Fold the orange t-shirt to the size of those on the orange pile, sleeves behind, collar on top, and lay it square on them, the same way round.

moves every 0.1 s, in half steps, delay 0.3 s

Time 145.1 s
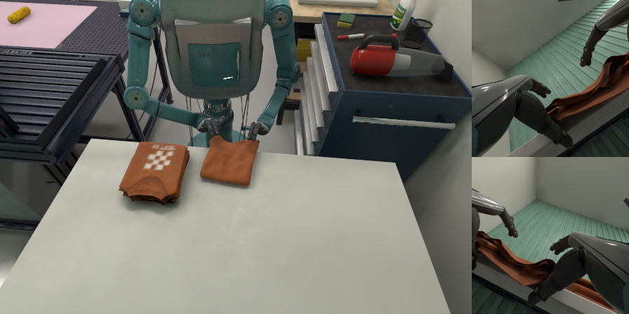C550 R484684421536515408496402483096t515491624i521603625m504604625e403668467 L516684416472517405503598517096t515509624i521397625m504397625e563675523

R501502504t500503499i500497499m500495500 L501502510m500505500
R501502504t500504500i500496500m500495500 Lt500497500i500493498m500505500
R501502504t500506500i500495500m500495500 L500502502t500497500i500491498m500505500
Rt500506500i500494500m500495500 Lm500505500
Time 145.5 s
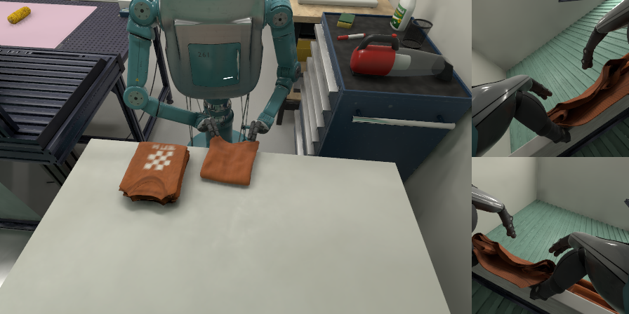C550 R484684421536515408497402483084t515498625i521596626m504598625e403668467 L516684418472517405503598517083t515502625i521405627m504403625e563675525

R500500502t500505500m500495500 L500502500t500497500m500505500
R500500502t500505500i500495500m500495500 Lm500505500
R500502502t500505500i500494500m500495500 L500502500t500498500m500505500
Rt500505500m500495500 Lt500498499m500505500
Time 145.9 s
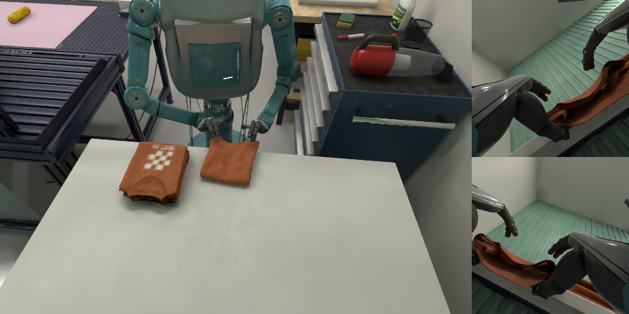C550 R484685422536515408497402483070t515505624i521589625m504590625e403669467 L516685419472517405503598517080t515499625i521397625m504410625e564675525

R500502502t500505500i500495500m500495500 Lt500498499m500505500
Rt500505500i500495500m500495500 L500502502t500497500m500505500
Rt500504500i500495500m500495500 Lt500495500m500505500
R502500502t500504500i500495500m500495500 Lt500495500m500505500
